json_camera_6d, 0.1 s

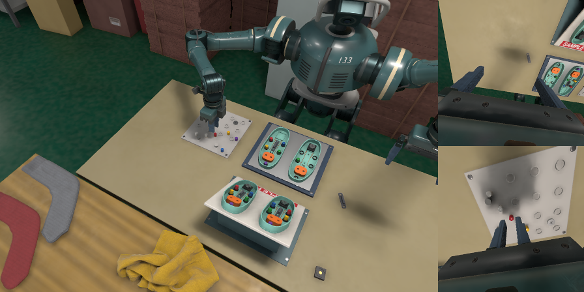R -19 -74 1145, 1 63 78, 49 -68 54, 20. L 493 59 756, 1 63 78, -86 -40 33, 110. Base. Camera 897, -1 -63 -77
{"right": {"position": [-0.019, -0.074, 1.145], "rotation": [-0.873, -0.374, 0.314, 0.489, -0.682, 0.544], "gripper": 0.020}, "left": {"position": [0.493, 0.059, 0.756], "rotation": [-0.516, 0.669, -0.535, -0.857, -0.399, 0.327], "gripper": 0.110}, "base": [0.000, 0.000, 0.000]}

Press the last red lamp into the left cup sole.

{"right": {"position": [-0.019, -0.073, 1.146], "rotation": [-0.872, -0.375, 0.314, 0.489, -0.680, 0.546], "gripper": 0.020}, "left": {"position": [0.493, 0.059, 0.756], "rotation": [-0.516, 0.669, -0.535, -0.857, -0.398, 0.327], "gripper": 0.110}, "base": [0.000, 0.000, 0.000]}
